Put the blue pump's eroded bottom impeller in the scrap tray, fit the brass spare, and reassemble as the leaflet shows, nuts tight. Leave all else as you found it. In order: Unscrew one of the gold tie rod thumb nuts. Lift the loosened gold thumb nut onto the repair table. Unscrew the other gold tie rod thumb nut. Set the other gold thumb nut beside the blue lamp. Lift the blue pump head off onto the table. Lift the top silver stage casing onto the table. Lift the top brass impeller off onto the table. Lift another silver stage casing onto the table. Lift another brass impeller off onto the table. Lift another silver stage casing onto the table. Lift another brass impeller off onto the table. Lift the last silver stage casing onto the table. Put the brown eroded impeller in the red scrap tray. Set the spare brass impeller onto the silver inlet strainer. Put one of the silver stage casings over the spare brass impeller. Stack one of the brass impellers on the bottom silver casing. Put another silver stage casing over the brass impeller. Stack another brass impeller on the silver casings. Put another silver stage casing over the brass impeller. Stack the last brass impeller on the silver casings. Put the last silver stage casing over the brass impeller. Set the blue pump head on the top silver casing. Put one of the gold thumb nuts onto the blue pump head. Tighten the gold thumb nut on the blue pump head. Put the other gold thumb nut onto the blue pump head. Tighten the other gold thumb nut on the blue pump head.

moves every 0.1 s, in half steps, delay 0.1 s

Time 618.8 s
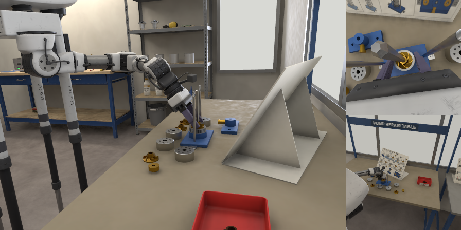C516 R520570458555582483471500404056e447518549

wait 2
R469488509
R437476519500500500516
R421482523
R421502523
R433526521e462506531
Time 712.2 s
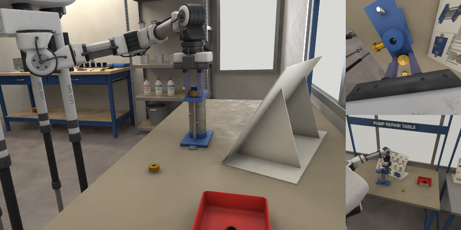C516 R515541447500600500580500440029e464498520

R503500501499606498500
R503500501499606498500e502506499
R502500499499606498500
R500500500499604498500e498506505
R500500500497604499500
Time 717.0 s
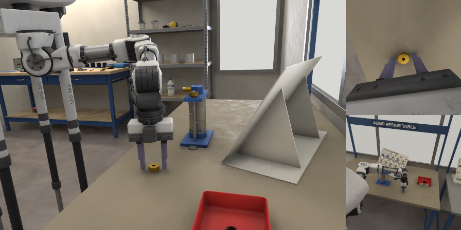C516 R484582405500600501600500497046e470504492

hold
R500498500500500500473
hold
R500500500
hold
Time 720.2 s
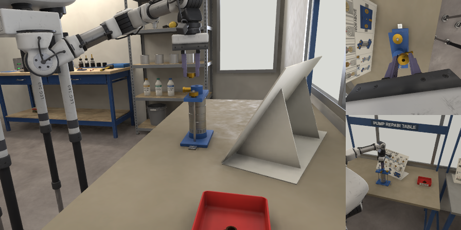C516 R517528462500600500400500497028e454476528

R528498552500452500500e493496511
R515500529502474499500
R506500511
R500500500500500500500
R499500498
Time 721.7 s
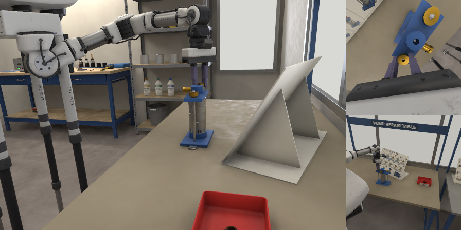C516 R522540472500600500411500454028e454482531

hold
hold
R500504500500544500500e501506502
R500504500500592500500
R500504500500610500500e504520505
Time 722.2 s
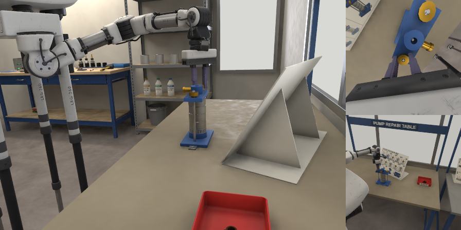C516 R523540472500600500401500486028e454484532

R501504502500612500500
R501504502500612500500e504520505
R501504502500612500500
R501504502499612498500e504518505
R501504502499610498500
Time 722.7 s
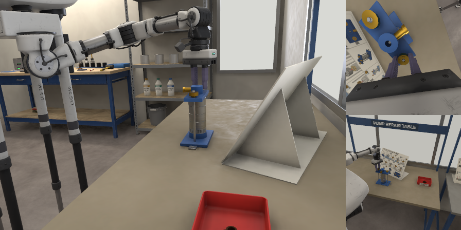C516 R522540472500600500438500579028e455489532

R501504502499610498500e503516503
R501504502501612497500
R501504502501612497500e503516503
R501504502500612500500
R501504502500612500500e503512501
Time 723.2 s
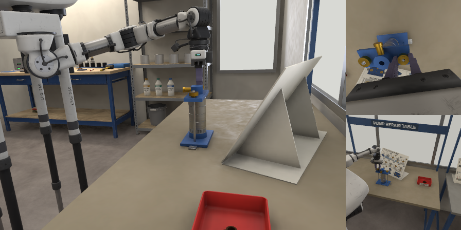C516 R522540472500600500537500593028e456493533

R501504502500612500500
R501504502500612500500e503514501
R501504502499612498500
R501504502499612498500e503510501
R501504502501612497500
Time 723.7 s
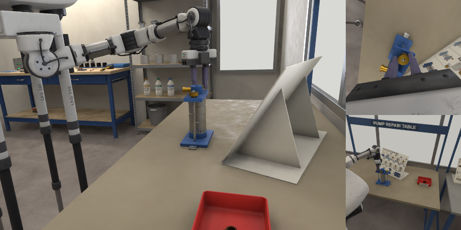C516 R523540472500600500599500515028e457496533

R501504502501612497500e501508502
R501504502500612500500
R501504502499612498500e501506502
R501504502501612497500
R501504502501610497500
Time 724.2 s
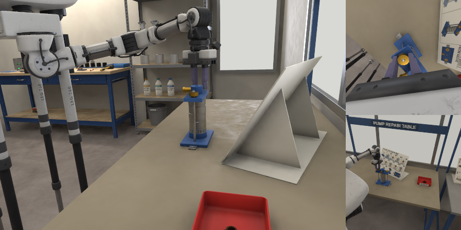C516 R523540472500600500562500422028e457498533

R501504502499610498500e503512501
R501504502500612500500
R501504502499604498500e501506502
R501504502499566498500
R501504502500524500500
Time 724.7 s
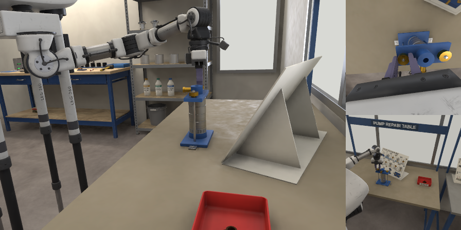C516 R523540472500600500478500402028e458500533

hold
hold
R501504502500500500510
R501504502500500500508
hold
hold
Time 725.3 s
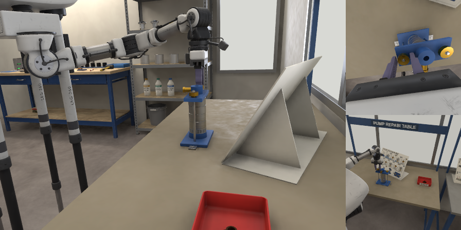C516 R523541472500600500476500403036e458500533

R498498501500476500500
R498498501500432500500e500494500
R500500500500400500500
R502500499500390500500e496488501
R500500500500390500500
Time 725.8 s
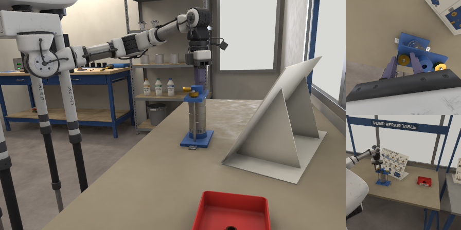C516 R523541472501600500540500408036e457499533

R500498500499390503500e496490501
R500500500498390501500
R500500500500390500500e498490501
R500500500501390502500
R500498500501390502500e497488499
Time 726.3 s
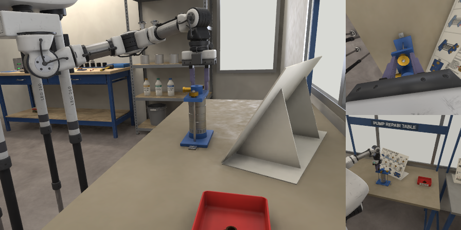C516 R523541472500600500599500489036e457497533

R499500498500390500500
R500500500500390500500e496490501
R500500500500390500500
R500498500500390500500e497486499
R500500500498390501500
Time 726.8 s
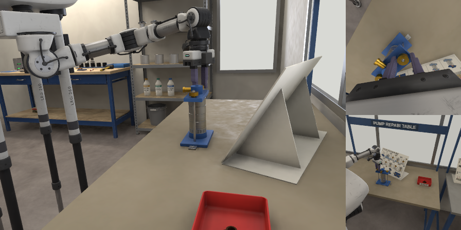C516 R523541472501600501560499580036e456494533

R500500500498390501500e497486499
R500500500499390503500
R500498500501388502500e497482497
R500500500500388500500
R500498500500390500500e497482497
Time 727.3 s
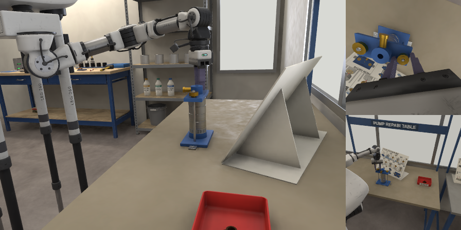C516 R523540472500600501460499592036e456490533

R500500500498390501500
R499500498498390501500e497482497
R500500500500390500500
R500498500500390500500e496480495
R500500500500416500500
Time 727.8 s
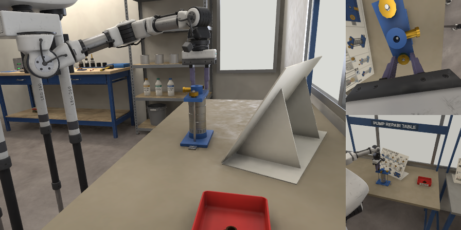C516 R523540472500600500401500512036e454485532

R500500500500460500500
hold
R500500500
R500500500500500500483
hold
hold
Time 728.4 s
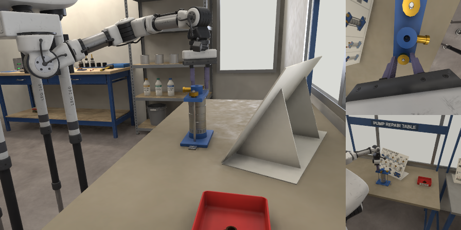C516 R523540472500600500400500494030e454484532

hold
hold
hold
R500500500500524500500
R500500500500570500500e501510504
R500500500500600500500
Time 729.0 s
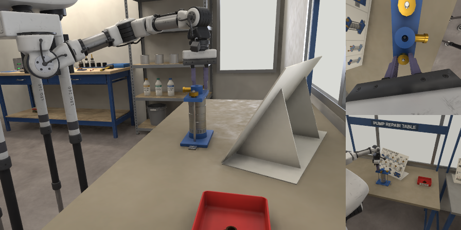C516 R523540472500600500402500518028e455485532

R500500500500608500500e505518502
R500500500500610500500
R500500500500612500500e503512501
R500500500500610500500
R500500500499610498500
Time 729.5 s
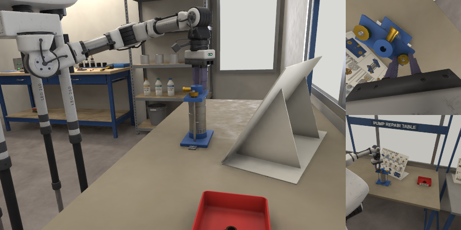C516 R523540472499600500465499594028e456490532

R500500500499610498500e501514504
R501500502499610498500
R501500502499610498500e501512504
R501500502499610498500
R501500502499610498500e500510504
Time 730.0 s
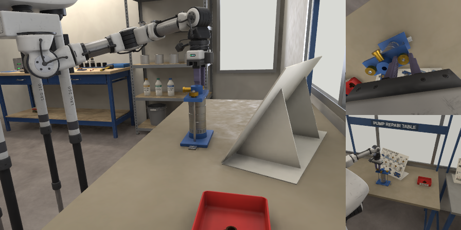C516 R523541472500600500564500577028e457494533

R501500502499612498500
R501500502499612498500e503512501
R501500502501610497500
R501500502501610497500e501506502
R501500502499610498500
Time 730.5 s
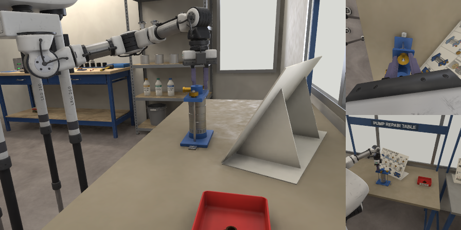C516 R523541472500600500599500483028e457497533

R501500502499610498500e501508502
R501500502499610498500
R501500502499610498500e499506503
R501500502499610498500
R501500502499610498500e499504503
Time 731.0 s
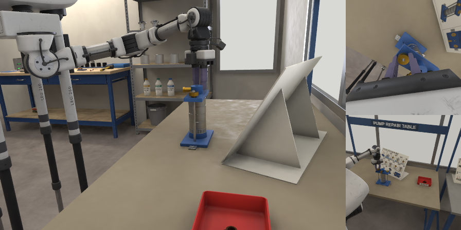C516 R522541472499600500535500406028e458499533

R501500502499610498500
R501500502499610498500e501508502
R501500502499610498500
R501500502497586499500e498506505
R501500502497542499500
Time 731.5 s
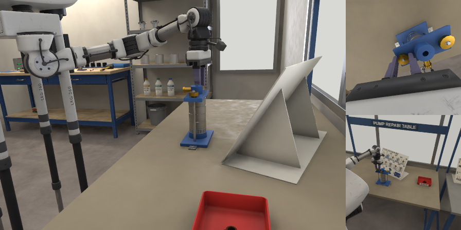C516 R523541472500600500442500418028e458501533

hold
hold
R501500502500498500510
R501500502500498500508
hold
hold
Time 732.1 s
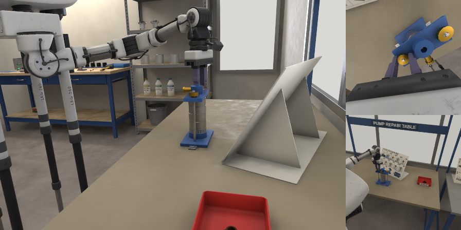C516 R523541472500600500438500421035e458501533

hold
hold
R499500498500492500500
R500500500500454500500
R500500500500412500500e498492501
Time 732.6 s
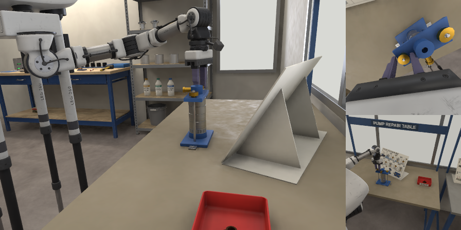C516 R523541472500600500451500413036e458501533

R500500500498394501500
R500500500498390501500e500492500
R500500500500390500500
R500500500500390500500e498490501
R500500500501390502500
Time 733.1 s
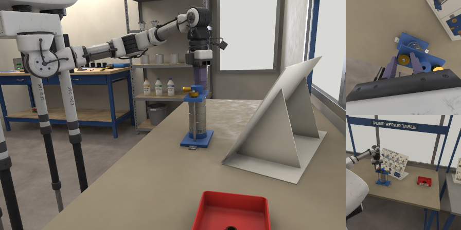C516 R523541472501600500549499413036e457499533

R500500500501390502500e499490498
R499500498500390500500
R500498500500390500500e498492501
R500498500500390500500e499488498
R500500500500390500500
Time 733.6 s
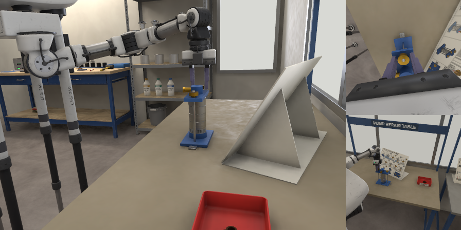C516 R523540472500600501600500499036e457496533

R500502500498390501500e496488501
R500500500498390501500
R500498500501388502500e496486500
R499500498501390502500
R499500498500390500500e497488499
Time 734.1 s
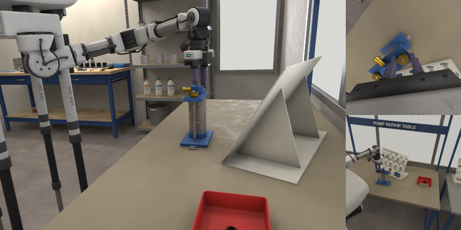C516 R523541472500600501551500586036e457494533

R500500500500390500500
R501498502498390501500e497484499
R500500500498390501500
R500500500500390500500e496484500
R500500500501390502500
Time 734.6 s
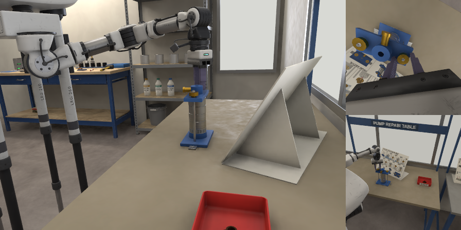C516 R523541472500600500451500587036e456490533

R500498500498390501500e497482497
R500500500500390500500
R500500500500390500500e495480498
R501500497498396501500
R500500500498436501500
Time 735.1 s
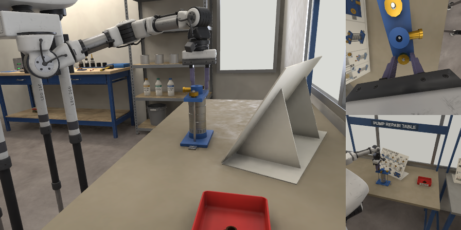C516 R523540472500600500400500504036e455485532

R500500500500478500500
hold
R500500500500500500483
hold
hold
hold
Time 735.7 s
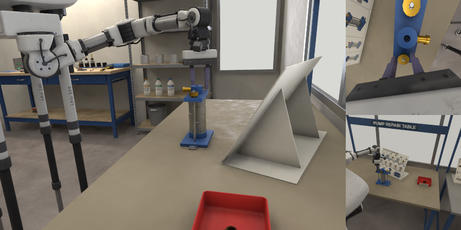C516 R523540472500600500400500494036e454485532

hold
hold
R500498500500508500500
R500500500500546500500e500502500
R500500500500588500500
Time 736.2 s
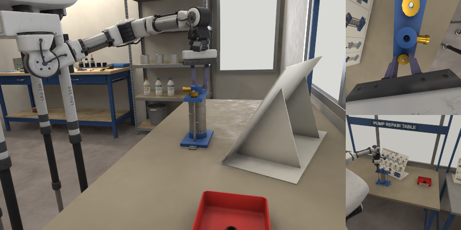C516 R523540472500600500400500501029e455485532

R500500500499606498500
R500500500499610498500e502516506
R500500500501612497500
R500500500499610498500e501512504
R500500500500610500500
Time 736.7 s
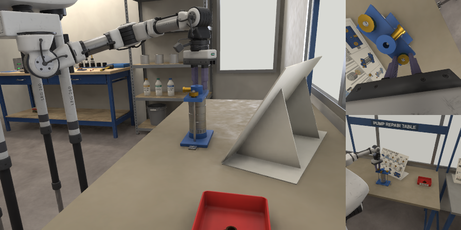C516 R523541472500600500447500585029e456490533

R500500500500610500500e503514501
R500500500499610498500
R501500502499610498500e501512504
R501500502500610500500
R501500502500610500500e501510502
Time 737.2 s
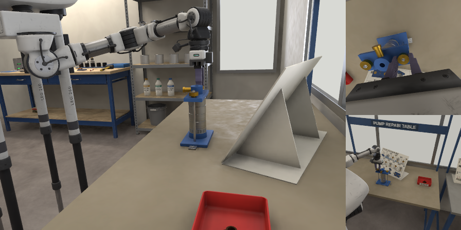C516 R523541472500600500546500589029e457494533

R501500502500610500500
R501500502499610498500e503512501
R501500502499612498500
R501500502501612497500e501508502
R501500502501610497500
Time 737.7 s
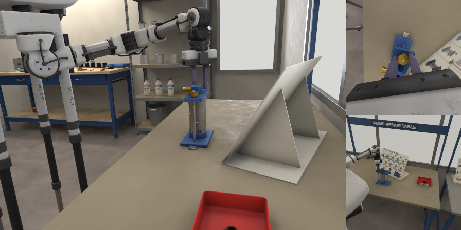C516 R523541472500600500600500504029e457497533

R501500502499610498500e501508502
R501500502499610498500
R501500502499610498500e499504503
R501500502499610498500
R501500502499610498500e501508502
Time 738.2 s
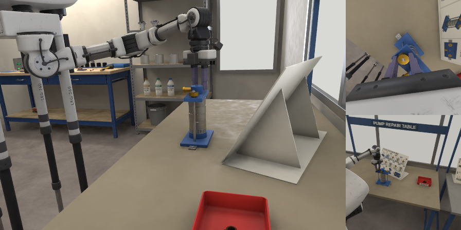C516 R522541472499600500553500415029e458499533

R501500502499610498500
R501500502499610498500e499504503
R501500502499610498500
R501500502499602498500e499502503
R501500502500564500500
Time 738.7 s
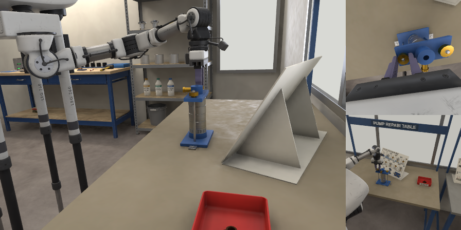C516 R522541472500600500455500411029e458501533

R501500502500524500500
hold
hold
R501500502500498500510
R501500502500498500507
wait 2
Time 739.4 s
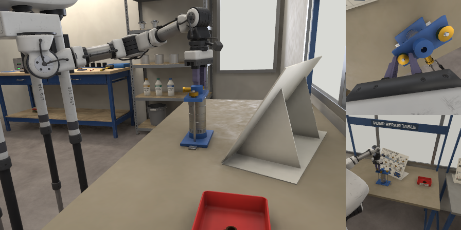C516 R522541472500600500438500422029e458501533

hold
hold
R499500498500492500500
R500500500500454500500
R500500500498412501500e499498503
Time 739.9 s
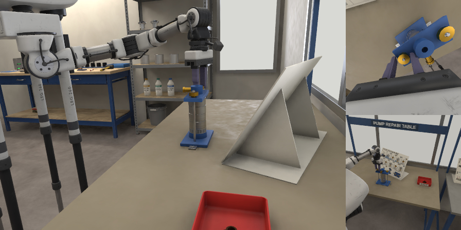C516 R523541472500600500444500417036e458501533

R500500500498394501500
R500500500500390500500e498490501
R500500500501390502500
R500498500500390500500e498490501
R499500498500390500500
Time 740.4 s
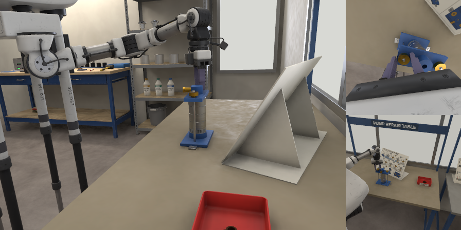C516 R523541472500600500540500408036e457499533

R500500500500388500500e498490501
R500502500499390503500
R500500500499390503500e499490498
R500500500500390500500
R500498500502390499500e499490498
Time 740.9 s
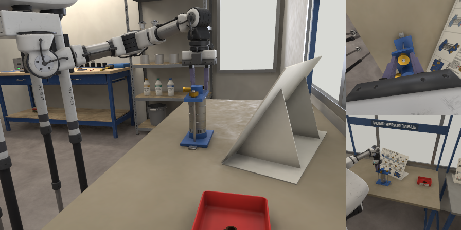C516 R523541472500600500599500489036e457497533

R500500500500390500500e499488498
R499500498498390501500
R500500500498390501500e499486498
R500500500501390502500
R500500500501388502500e496486500
